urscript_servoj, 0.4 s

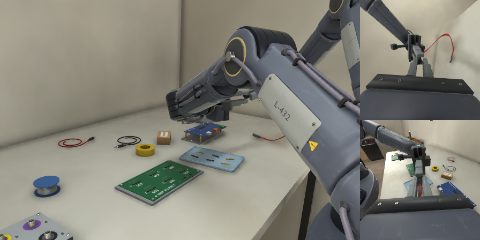R joints 41 22 -21 91 56 101 44, 389 -405 966, 46 85 -26, 88 -48 -1, 13. L joints -47 79 -21 51 100 82 -26, 403 -376 964, -48 -88 0, -1 0 -100, 14. Torso joints 407. Base. Camera 181 470 1131, 43 -86 -27, -89 -46 3
servoj([0.7191, 0.3829, -0.3615, 1.5903, 0.9782, 1.7712, 0.7669]) # right
rq_move(225) # right
servoj([-0.8254, 1.3859, -0.3618, 0.8846, 1.7455, 1.4289, -0.4471]) # left
rq_move(223) # left
set_torso([0.407])
set_base([0.000, 0.000, 0.0000])

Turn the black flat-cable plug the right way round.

rq_move(255) # right
servoj([-0.8274, 1.3845, -0.3642, 0.8835, 1.7416, 1.4266, -0.4483]) # left
rq_move(252) # left
